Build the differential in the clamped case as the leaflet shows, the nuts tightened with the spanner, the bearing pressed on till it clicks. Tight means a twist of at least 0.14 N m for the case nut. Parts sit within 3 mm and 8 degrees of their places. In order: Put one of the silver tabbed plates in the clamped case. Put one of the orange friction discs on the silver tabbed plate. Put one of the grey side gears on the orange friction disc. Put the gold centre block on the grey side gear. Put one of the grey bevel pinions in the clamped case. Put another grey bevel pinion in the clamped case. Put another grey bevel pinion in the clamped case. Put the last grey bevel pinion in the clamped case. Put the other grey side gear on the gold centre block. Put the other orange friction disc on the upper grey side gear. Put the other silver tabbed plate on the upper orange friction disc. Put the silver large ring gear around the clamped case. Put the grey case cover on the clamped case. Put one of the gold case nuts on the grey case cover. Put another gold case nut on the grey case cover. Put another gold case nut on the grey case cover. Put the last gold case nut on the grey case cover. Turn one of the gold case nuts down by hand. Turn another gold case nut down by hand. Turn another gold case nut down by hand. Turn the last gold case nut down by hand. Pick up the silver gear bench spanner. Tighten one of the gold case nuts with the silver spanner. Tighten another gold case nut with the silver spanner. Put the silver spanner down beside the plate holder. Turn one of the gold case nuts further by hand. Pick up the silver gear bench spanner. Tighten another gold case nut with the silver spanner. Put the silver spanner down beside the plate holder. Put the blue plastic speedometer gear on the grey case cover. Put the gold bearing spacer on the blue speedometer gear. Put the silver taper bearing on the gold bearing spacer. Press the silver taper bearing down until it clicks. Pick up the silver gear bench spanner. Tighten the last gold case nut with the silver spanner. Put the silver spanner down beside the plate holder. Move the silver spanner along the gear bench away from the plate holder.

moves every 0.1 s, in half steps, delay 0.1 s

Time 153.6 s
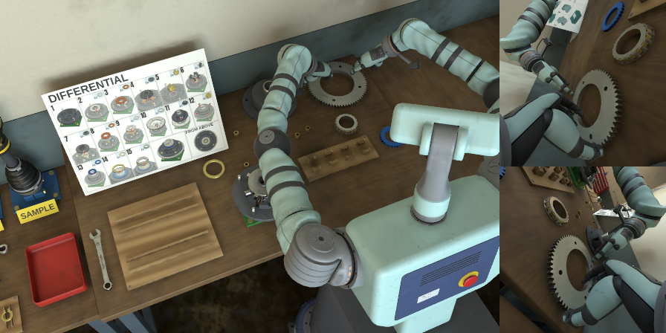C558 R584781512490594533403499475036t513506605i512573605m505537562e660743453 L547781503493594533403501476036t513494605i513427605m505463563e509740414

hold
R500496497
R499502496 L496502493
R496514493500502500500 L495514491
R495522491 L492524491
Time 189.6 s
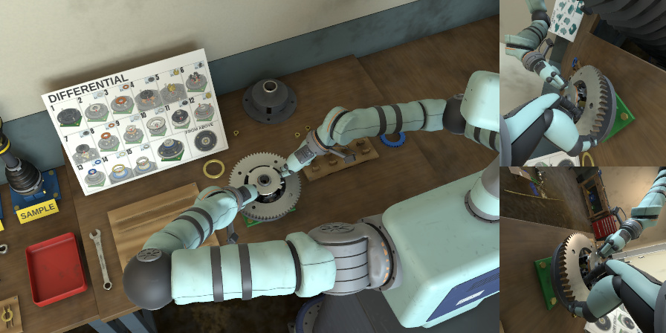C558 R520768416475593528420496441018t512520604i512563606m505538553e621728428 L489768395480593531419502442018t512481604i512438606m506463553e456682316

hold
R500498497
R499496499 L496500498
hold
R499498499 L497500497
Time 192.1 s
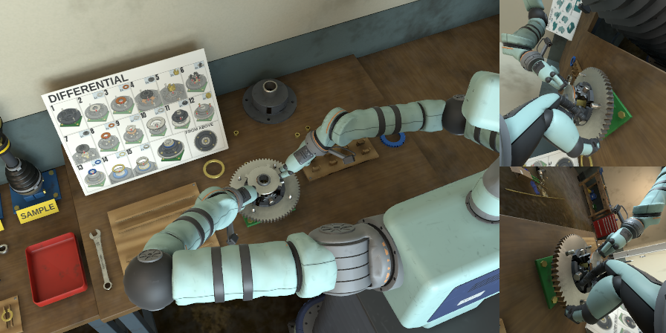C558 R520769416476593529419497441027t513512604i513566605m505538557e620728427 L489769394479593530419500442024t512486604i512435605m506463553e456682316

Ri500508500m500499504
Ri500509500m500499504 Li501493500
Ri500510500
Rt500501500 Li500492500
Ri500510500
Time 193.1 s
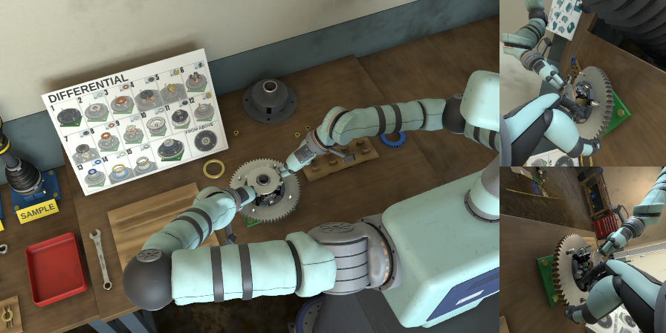C558 R521768417476593529419498441031t513513604i513576605m505537562e622727429 L487767393478593530419500442029t512487604i512427605m506463553e456679315

R521460511i500495500 L487460485i500507500m500501505
R521456511i500491500 L487456485t500500501i500509500m500501506
R518462508i500490500 L488462489m500501506
R512476508 L493476493t500499500m500500504
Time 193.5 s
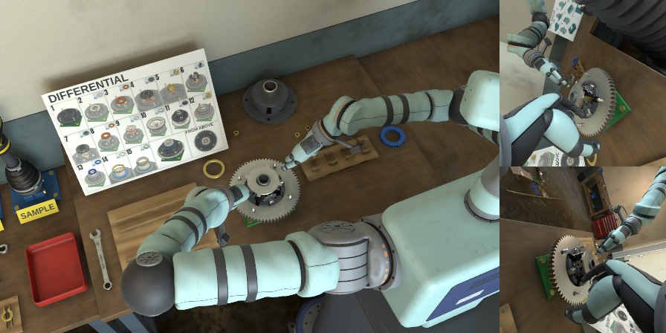C558 R525760420477593529419498442028t513513604i513571605m505537562e625722432 L483760390478593530419499442026t512487604i512433605m506464558e458672310

R505488503 L499490496m500500503
R503496500
hold
hold
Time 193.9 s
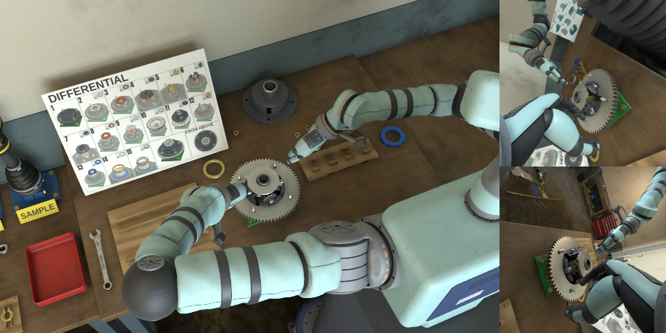C558 R525758421477593529419498441026t513513604i513566605m505537562e625722433 L482758390478593530419499442024t512486604i512435605m506464562e459672309

hold
hold
hold
R504498502 L504498502
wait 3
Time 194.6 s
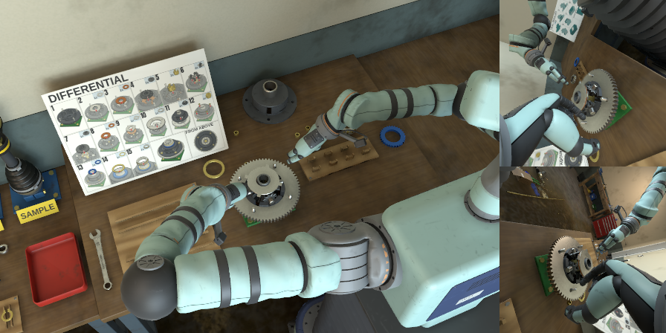C558 R526758421477593529419498441026t513513604i513566605m505537562e626722433 L483758390478593530419500442024t512486604i512435605m506464562e459672309

R497484494500502500500t500493500i500506500 L493492495
R488472489497506500500t500488500i500512500 L481486493
R481474485492526500500t500483500i500516500e475502493 L466480492
R477484483486548499500t500482499i500517499e471516483 L458478492
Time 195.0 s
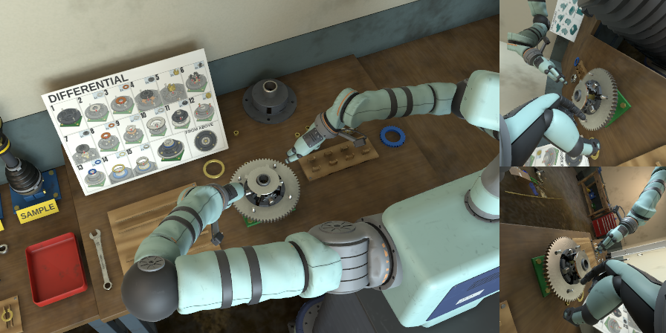C558 R524755420478593528416497445038t513505604i513575605m505537562e622721432 L479756389478593529419499442024t512486604i512435605m506464562e460670307

R476490482483558502500 L464480492
R476492482483562502500 L475484493
R477496483482564500500 L489490497
R478496485480564502500
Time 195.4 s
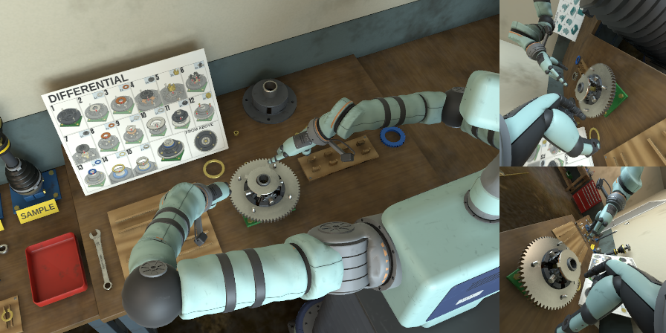C558 R518754416490597523401493487060t512490603i513589604m505537562e614725427 L472753388478593530419499442024t512486604i512435605m506464562e461668305

R478496485480562502500 L503496500
R478498485482562500500
R478496485482562500500
R477496483482562500500e449490470
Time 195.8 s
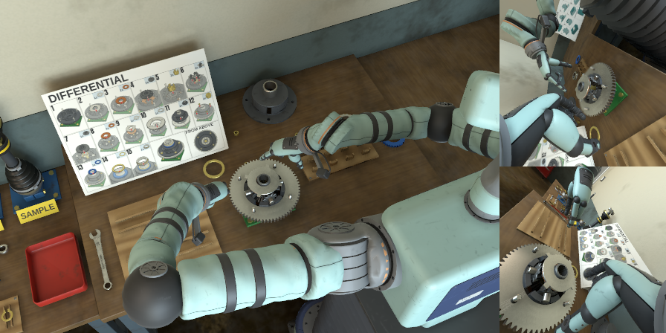C558 R513754413498599511406494535061t513490603i513589604m505537562e604729418 L472753388478593530419499442024t512486604i512435605m506464562e461668305

R472500477484552501500e446466484
R466502474490540501500e447456486
R469504474493524501500e455458489
R474502477e468464494
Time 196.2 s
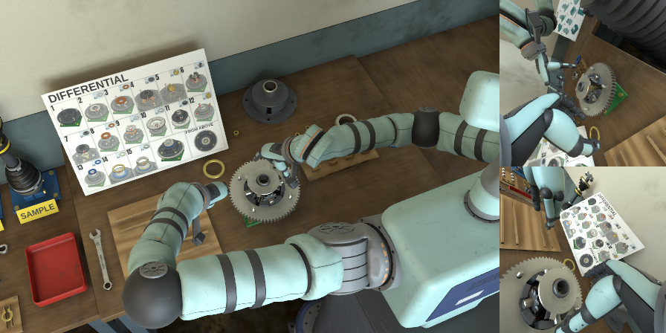C558 R506755408500600501425500566061t513490603i513589604m505537562e594721415 L472753388478593530419499442024t512486604i512435605m506464562e461667305

R487500488e482480498
hold
hold
hold
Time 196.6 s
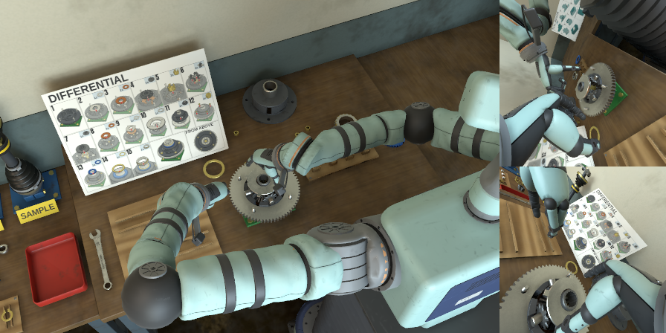C558 R503755406500600500426500567061t513490603i513589604m505537562e591718415 L472753388478593530419499442024t512486604i512435605m506464562e461668305

hold
R501508499
R503520500e500494503
R504522502e500490506
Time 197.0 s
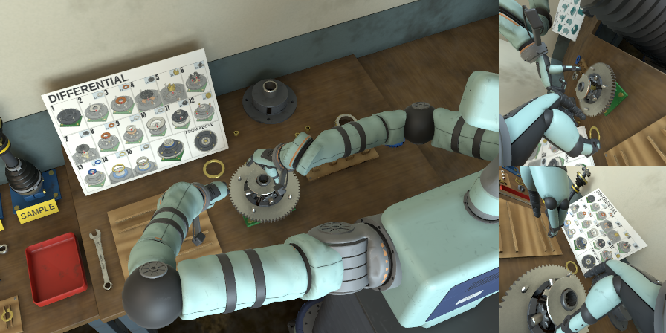C558 R503757406500600500425500567061t513490603i513589604m505537562e592718415 L472753388478593530419499442024t512486604i512435605m506464562e461668305

R503520503e498492504
R501516501e497492503
R503512500e496492501
R504506499e497494500
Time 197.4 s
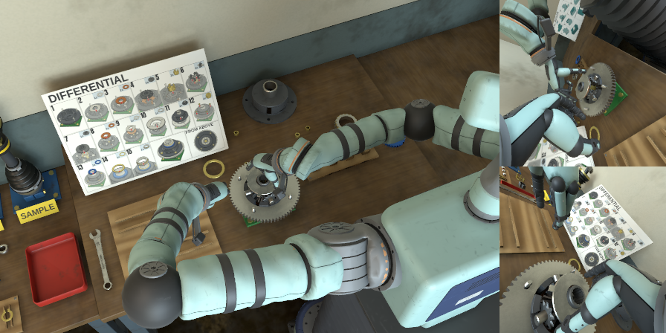C558 R503762406500600500425500567061t513490603i513589604m505537562e592716416 L472753388478593530419499442024t512486604i512435605m506464562e461668305

hold
hold
Rt500507501i500498501
Ri500496501
Rt500506501
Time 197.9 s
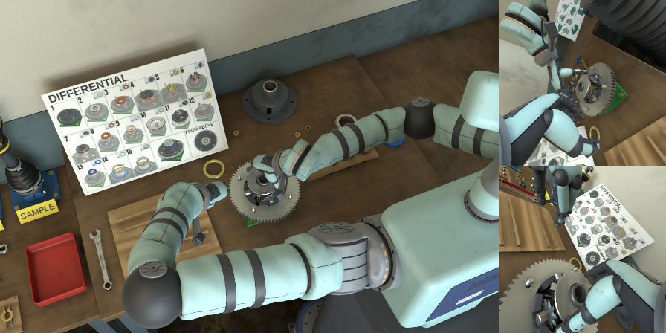C558 R503763406500600500425500567057t513493604i513588604m505537562e592716416 L472753388478593530419499442024t512486604i512435605m506464562e461668305

Rt500502501i500495501
Rt500506501
Rt501511502i500496501m500500497
hold
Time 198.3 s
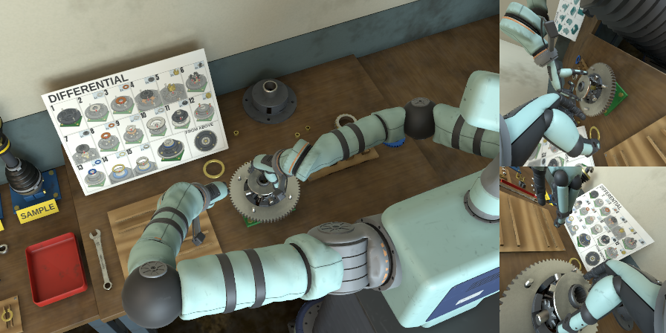C558 R503763406500600500425500567053t513494604i513583606m505537562e592716416 L472753388478593530419499442024t512486604i512435605m506464562e461668305

Rt500510501
Ri500495501m500500497
hold
hold
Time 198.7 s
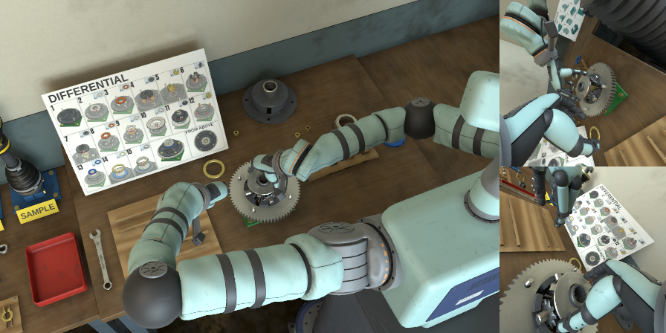C558 R503763406500600500425500567052t513496604i513584605m505537558e592716416 L472753388478593530419499442024t512486604i512435605m506464562e461668305

R501498499500502500500m500500497
R504498499500506500500e493488501
R506498497500510500500e490482501
R506498497500512500500e490486498
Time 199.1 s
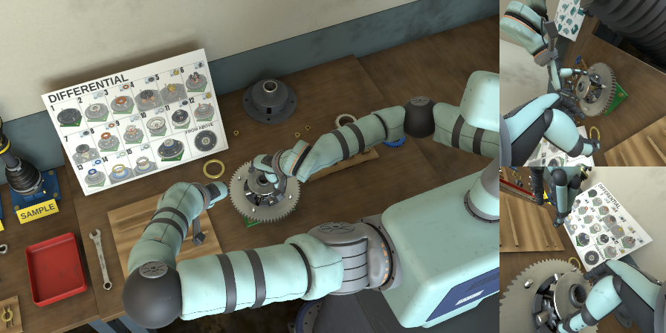C558 R503763406500600500428500570052t513495604i513583606m505537555e591714417 L472753388478593530419499442024t512486604i512435605m506464562e461668305

R504498496500512500500e489488497
R504498496500512500500
R506498497500512500500e489486497
R506498497500510500500
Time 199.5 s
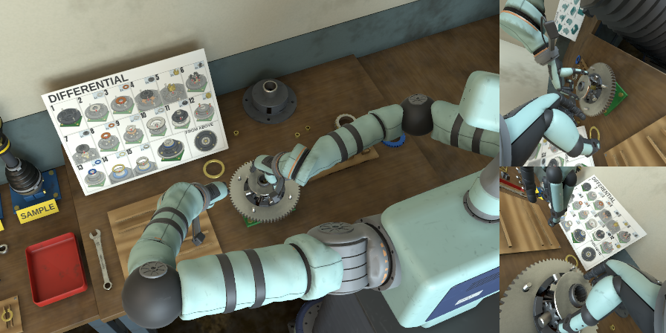C558 R504763406499600501435499576052t512496604i513584605m505537555e589711416 L472753388478593530419499442024t512486604i512435605m506464562e461668305

hold
hold
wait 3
Re494488500
R504498496
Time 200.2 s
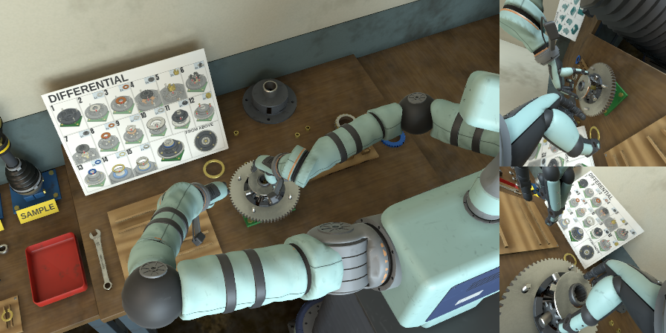C558 R504763406499600501437499577052t512496604i513584605m505537555e588710416 L472753388478593530419499442024t512486604i512435605m506464562e461668305

Re493484501
R504498496
hold
R504498496
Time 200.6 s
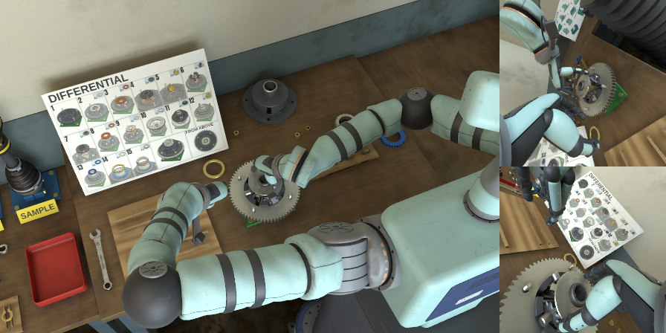C558 R504763405499600501437499577052t512496604i513584605m505537555e588708417 L472753388478593530419499442024t512486604i512435605m506464562e461668305

hold
Re496492498
hold
R503498500e494486500
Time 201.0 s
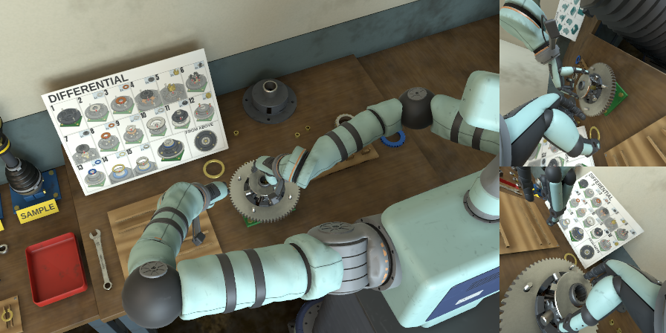C558 R504763405499600501437499577052t512496604i513584605m505537555e588706417 L472753388478593530419499442024t512486604i512435605m506464562e461668305

R501498501e492482500
Re493484498
hold
R503498500t502509501i500495501m500501499
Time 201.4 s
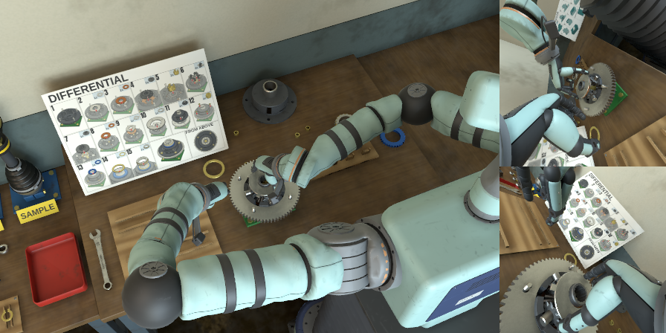C558 R504763405499600501437499577052t512496604i513584605m505537555e587703417 L472753388478593530419499442024t512486604i512435605m506464562e461667305

hold
hold
hold
Rt499509502i500496501
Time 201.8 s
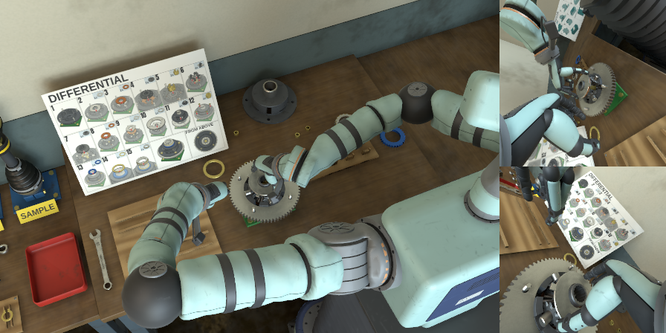C558 R504763406499600501437499577053t514496604i513584605m505538554e587703417 L472753388478593530419499442024t512486604i512435605m506464562e461668305

Rt500504501i500498501
Rt500501500i500501500
Rt500499500
Rt500498500i500501500
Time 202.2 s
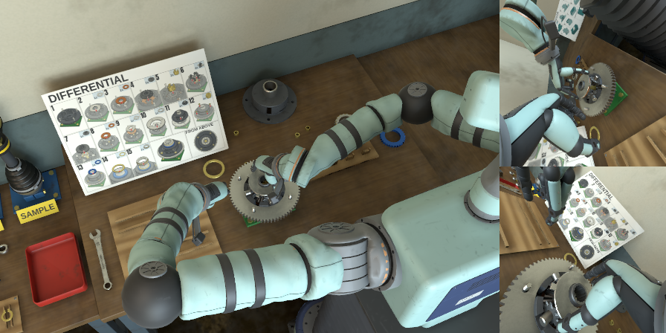C558 R504763406499600500437499577056t514494604i513585605m505538554e587703417 L472753388478593530419499442024t512486604i512435605m506464562e461668305

Rt500498500i500501500
Rt500498500i500502499
Rt500495499i500503499m500499503
Rm500499505
Rt499498499m500499506
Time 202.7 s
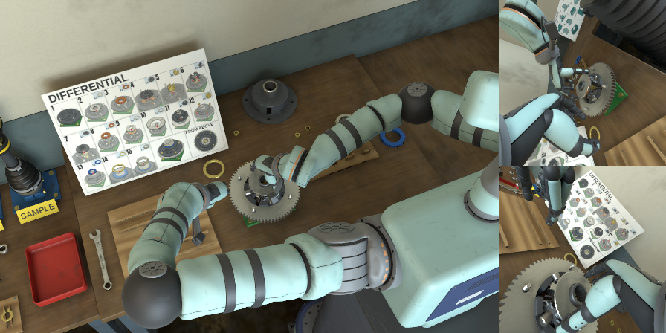C558 R504763406499600500437499577061t514489603i513589604m505537557e587703417 L472753388478593530419499442024t512486604i512435605m506464562e461668305

Rm500500505
hold
Rm500500502
hold
hold
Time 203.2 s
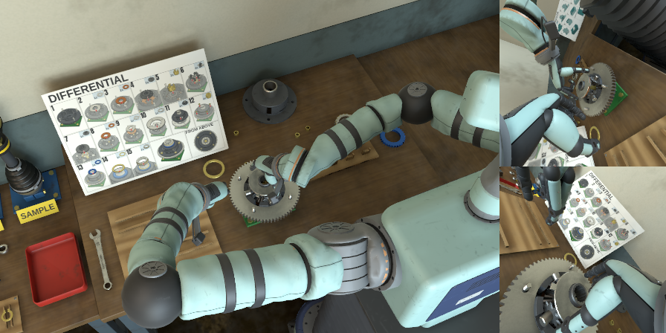C558 R504763406499600500437499577061t513489603i513589604m505536562e587703417 L472753388478593530419499442024t512486604i512435605m506464562e461668305

R501488499e496488501
R501476499e494474503
R503464500e493460504
R504456499e494448505
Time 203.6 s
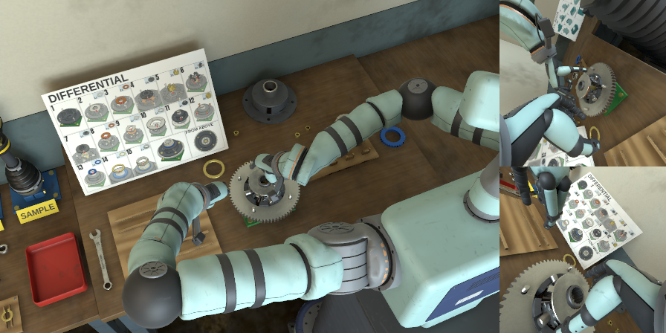C558 R504759406499600500437499577061t513489603i513589604m505536562e586698418 L472753388478593530419499442024t512486604i512435605m506464562e461667305

R504456499e491448502
R501462499e496462501
R501476499
hold
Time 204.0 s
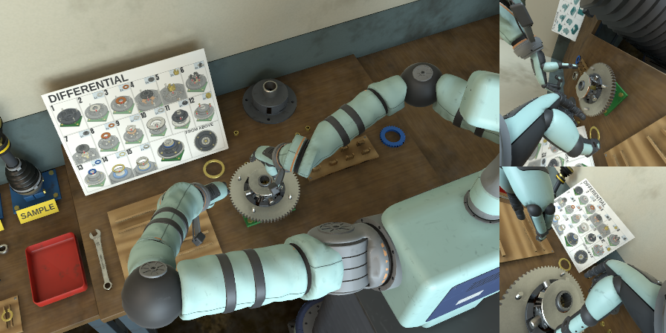C558 R504752406499600500437499577061t513489603i513589604m505536562e585690419 L472753388478593530419499442024t512486604i512435605m506464562e461668305

hold
hold
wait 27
R514492509497500503500 L512492511499494496500
R526486523496500504500 L521486524495484491500
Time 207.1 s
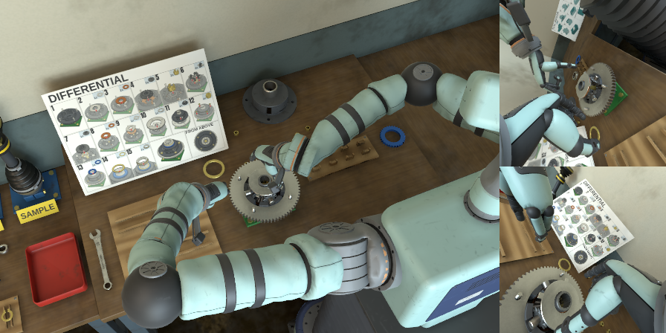C558 R504751406499600500437500577061t513489603i513589604m505536562e587690420 L472753388478593529419500441024t512486604i512435605m506464562e460668306

R543480542492500509500 L537478547490472482500
R558474558488500513500 L550470565487460477500
R566470570486500515500 L558466574484452474500
R568468573488500516500 L561464577482450471500e486518569
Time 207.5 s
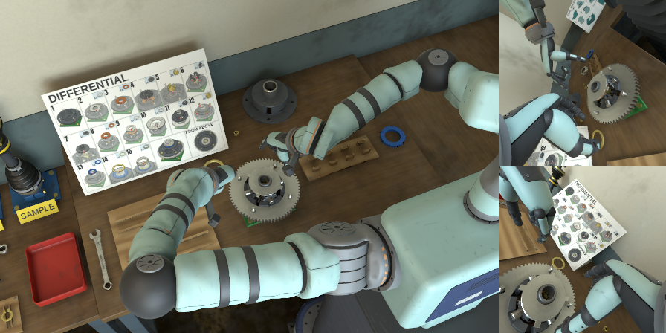C558 R513747416491599493437500577061t513489603i513589604m505536562e603689433 L480748399486598517436504424024t512486604i512435605m506464562e457672314

R570468572486500518500 L561464577482450471500
R570468572485500516500 L560466576485448471500
R570468572486500515500 L558466574486448469500
R568470570486500515500 L558466574488448468500
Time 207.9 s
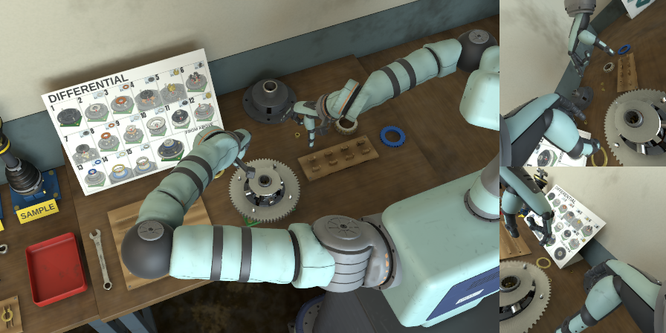C558 R528741432479596483437500577061t512489603i513589604m505536562e627689442 L493742416505600502470503405024t512486604i512435605m506464562e456676331

R568470570485500516500e601494511 L557466573495450467500
R570468572486500518500 L558466571503450468500
R570468572488500516500 L559466568509450468500
R568468570486498515500 L559466568510448467500
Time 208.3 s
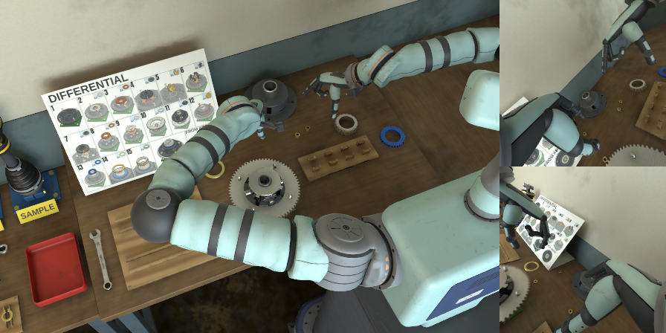C558 R542734448467590473437500577061t512489603i513589604m505536562e649688443 L506735433527596505507503400024t512486604i512435605m506464562e458680346

R568470570485500516500 L559468568510448467500
R568472570486500518500 L557470570512450468500
R566470570488500516500 L557470567512452468500
R560472564489500515500 L553474562510454469500
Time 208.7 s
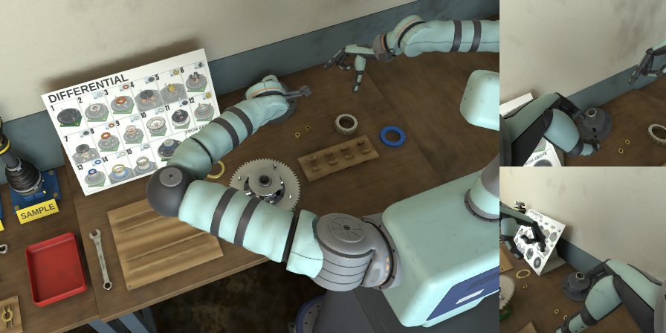C558 R557728464456582464436500577061t512489603i513589604m505536562e663688440 L519728449544586526545504411024t512486604i512435605m506464562e464686361

R546480545491500511500 L540480545507464478500
R528486526495498507500 L526486525505478485500
R512490511 L511492509505490493500e512502516
R501496499499500501500
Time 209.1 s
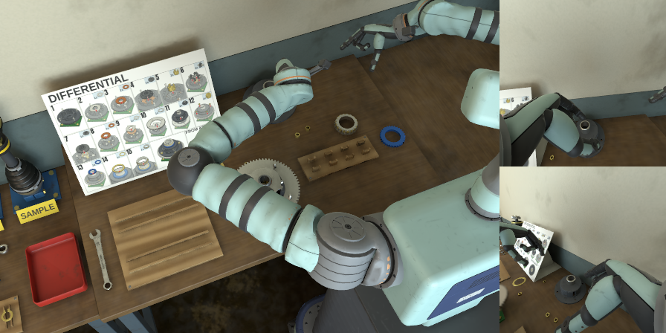C558 R565724473450577459436500577061t512489603i513589604m505536562e668690439 L527724459549577540564499423024t512486604i512435605m506464562e469689369

L499496496500500500500
hold
hold
hold
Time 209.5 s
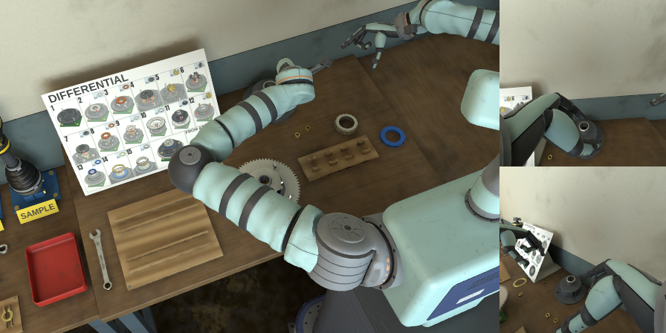C558 R565724473450576459436500577061t512489603i513589604m505536562e668690439 L527724459549577541564500423024t512486604i512435605m506464562e469688369

hold
R499496496 L497498497
hold
R497496497
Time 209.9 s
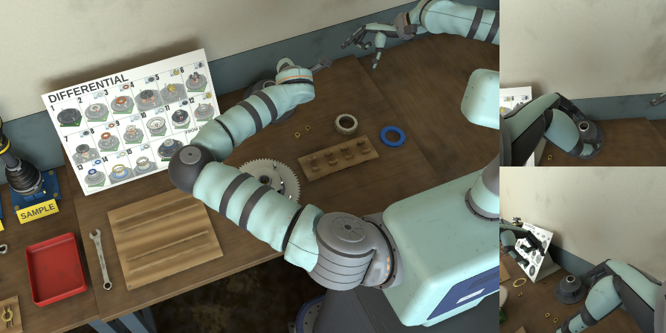C558 R565724473450576459436500577061t512489603i513589604m505536562e668690439 L527724459549577541564500423024t512486604i512435605m506464562e469688369

hold
hold
hold
hold
B500503500
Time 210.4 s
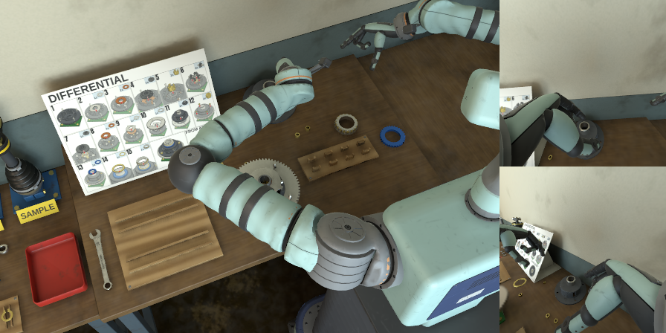C558 R565724473450576459436500577061t512489603i513589604m505536562e667690439 L527724459549577541564500423024t512486604i512435605m506464562e469688369

B500513500
B501529500
L488498492 B502542500
B502548500
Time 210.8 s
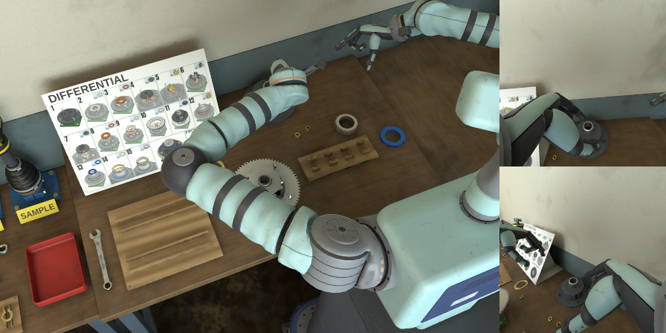C558 R556724470450576458436500577061t512489603i513589604m505536562e656690436 L518724456548578540564500423024t512486604i512435605m506464562e458688365

B501547500
B501538500
R517498501 B500522500
hold
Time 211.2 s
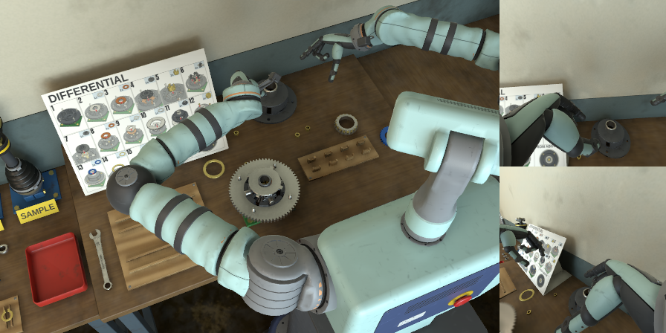C558 R536724463451577459436500577061t512489603i513589604m505536562e642690430 L498724449550577541564499423024t512486604i512435605m506464562e443688360

hold
hold
hold
hold
